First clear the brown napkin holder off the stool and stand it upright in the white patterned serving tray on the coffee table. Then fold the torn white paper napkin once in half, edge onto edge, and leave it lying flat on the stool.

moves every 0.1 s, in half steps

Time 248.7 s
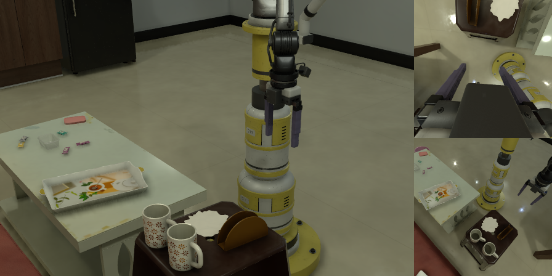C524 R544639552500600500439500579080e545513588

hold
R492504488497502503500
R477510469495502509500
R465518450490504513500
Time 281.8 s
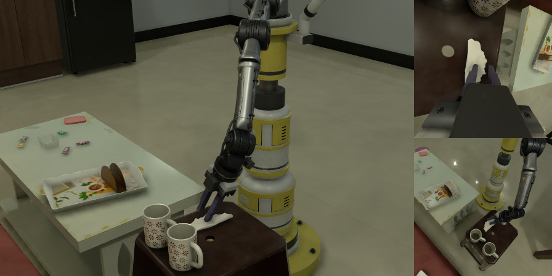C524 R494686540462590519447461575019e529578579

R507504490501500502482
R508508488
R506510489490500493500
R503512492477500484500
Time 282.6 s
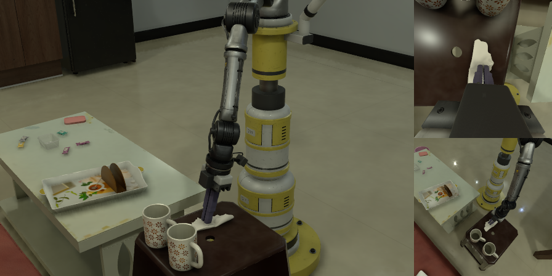C524 R495689537480598493442494581003e521567579

R501504502474500481500
R501502502483500486500
R501502502487500490500
R504502500489500490500
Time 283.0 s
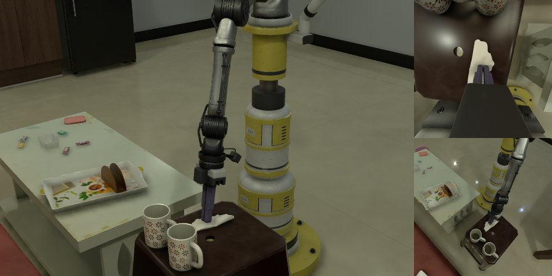C524 R495689537490597480443511581003e515563581

R502500499489500490511
R499500498491500495500
R502500495498500501517
R509504491505498502500
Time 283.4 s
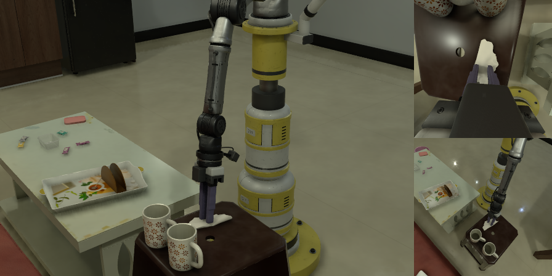C524 R496688537492597476443515581021e512562582

R509506491511498506507
R507506492512500508500
R506506493513502510500
R506506493513500510500
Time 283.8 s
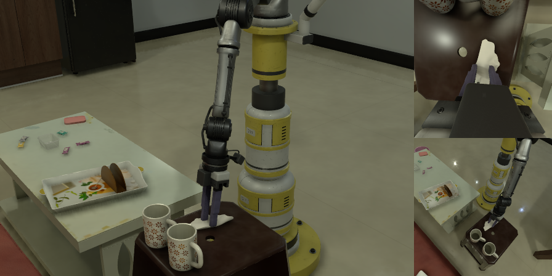C524 R497689535486598485442504582028e517564580

R503506497513500510500
R500504500510500507500
hold
hold
hold
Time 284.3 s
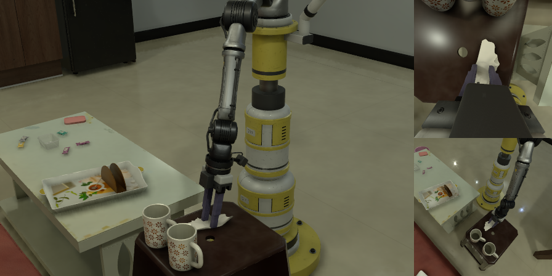C524 R497689535483598490442498582028e520566579

R500486500
R500466500501500502540
R500442500501500502540
R502428510500500500540
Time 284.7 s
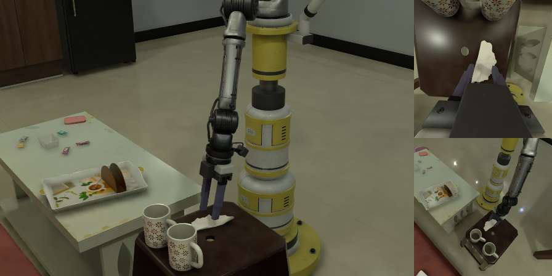C524 R497680536482598490442498582049e520559578

R506420517500500500538
R507422525
R509432529
R509446525
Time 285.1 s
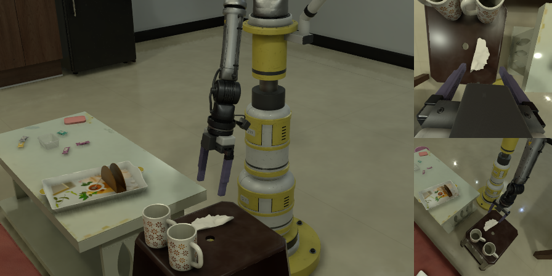C524 R499664541482598490442498582080e520540580

R505472515
R502492504
R500500500
hold
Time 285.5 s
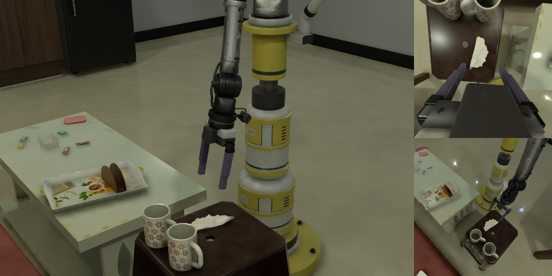C524 R499662542482598490442498582080e521536580

hold
hold
hold
hold
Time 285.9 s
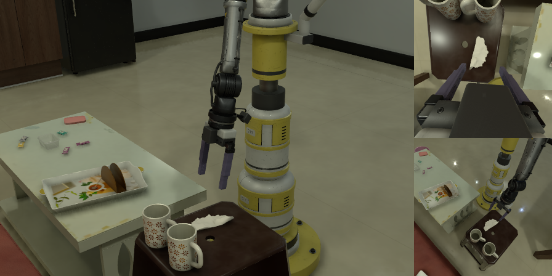C524 R499662542482598490442498582080e521536580

hold
hold
hold
hold
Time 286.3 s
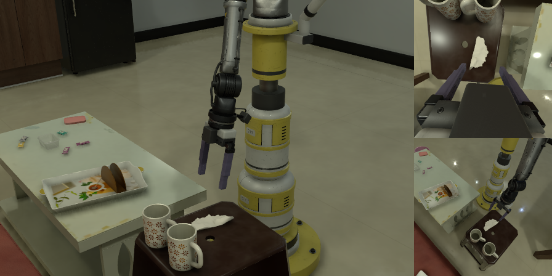C524 R499662542482598490442498582080e521536580

done
